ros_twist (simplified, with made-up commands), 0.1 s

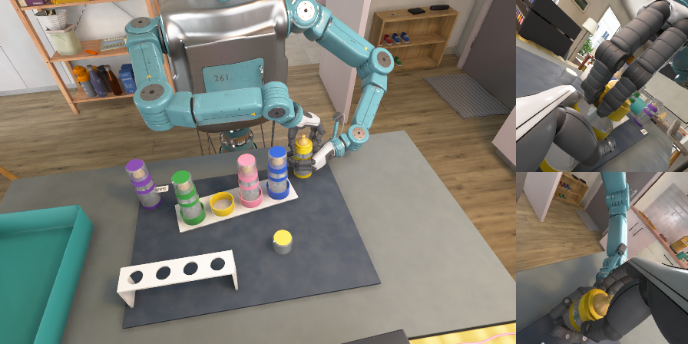R 421 139 126, -1 1 -100, -26 97 1, 47, tips 15 12 124, 21 74 126, 4 74 126. L 407 98 70, -43 -89 -15, -90 44 0, 3, tips 14 -30 120, 19 -54 122, 5 -41 115. Base. Camera 1061 -136 734, -68 14 -72, 25 97 -5

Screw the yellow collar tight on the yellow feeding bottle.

right_twist: {linear: {x: 0.000, y: 0.000, z: 0.000}, angular: {x: 0.00, y: 0.00, z: 0.00}}
right_gripper: {position: 0.029}
right_thumb: {thumb_x: 0.011, thumb_y: 0.096, thumb_z: -0.040}
right_index: {index_x: -0.003, index_y: -0.067, index_z: -0.025}
right_middle: {middle_x: 0.000, middle_y: -0.039, middle_z: -0.015}
left_twist: {linear: {x: 0.000, y: 0.000, z: 0.000}, angular: {x: 0.00, y: 0.00, z: 0.00}}
left_gripper: {position: 0.000}
left_thumb: {thumb_x: 0.000, thumb_y: 0.000, thumb_z: 0.000}
left_index: {index_x: 0.000, index_y: 0.000, index_z: 0.000}
left_middle: {middle_x: 0.000, middle_y: 0.000, middle_z: 0.000}
cmd_vel: {linear: {x: 0.000, y: 0.000}, angular: {z: 0.00}}
